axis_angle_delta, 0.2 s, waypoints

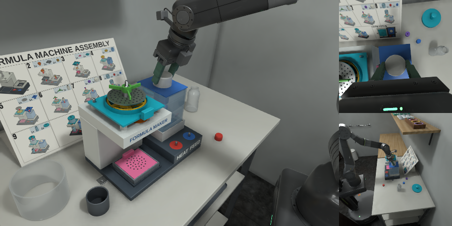R 574 -49 231, 34 -9 -94, -24 -97 0, 55. Base. Camera 286 524 516, 34 -77 -54, -88 -46 9

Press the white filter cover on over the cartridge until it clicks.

position: -0.1 0.0 -1.3; rotation: 0.30 0.95 -0.05 0.5; gripper: 4.4
base: 0.0 0.0 0.0
